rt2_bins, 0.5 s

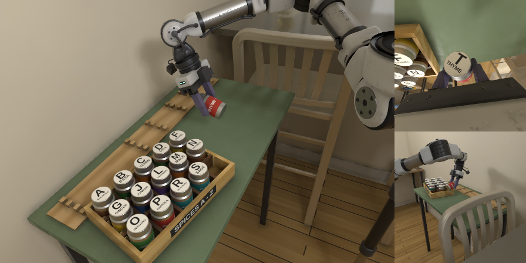R 655 -28 115, -42 -2 -91, 3 -100 1, 49. Base. Camera 297 578 585, 44 -65 -62, -86 -51 -7

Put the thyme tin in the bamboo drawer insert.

0 133 123 135 131 63 158 175 128 128 128
